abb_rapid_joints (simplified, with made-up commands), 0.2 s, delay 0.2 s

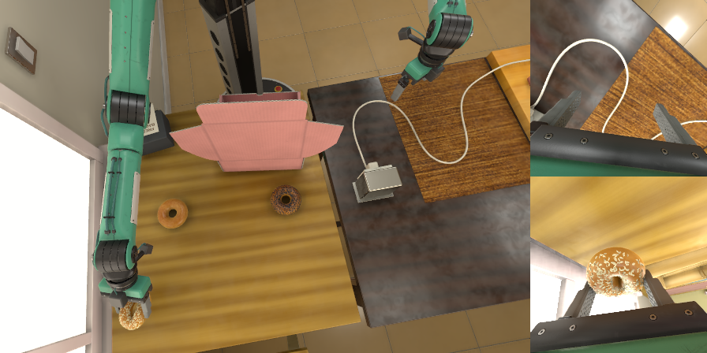R joints 25 38 14 53 16 -51 16, 630 -795 962, 47 -45 -76, 69 72 0, 68. L joints 46 37 -55 98 57 -98 48, 580 215 1029, 0 0 -100, 0 100 0, 110. Torso joints 856. Base. Camera 778 -417 1782, -28 14 -95, 58 81 -5
T_ROB_R: MoveAbsJ [24.6,38.0,14.2,53.2,16.2,-50.8,15.6], v10, fine, tool0;
T_ROB_R: g_MoveTo 67.8;
T_ROB_L: MoveAbsJ [46.1,36.7,-54.9,97.6,56.8,-98.4,47.6], v10, fine, tool0;
T_ROB_L: g_MoveTo 110.0;
Set_torso [856.5];
Set_base [0.0,0.0,0.0];

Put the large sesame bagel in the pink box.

T_ROB_R: MoveAbsJ [12.0,37.4,18.8,70.8,21.1,-59.2,16.7], v400, fine, tool0;
T_ROB_R: g_MoveTo 67.7;
T_ROB_L: MoveAbsJ [46.0,36.8,-54.9,97.8,56.8,-98.4,47.6], v10, fine, tool0;
Set_base [0.2,-0.2,0.0];
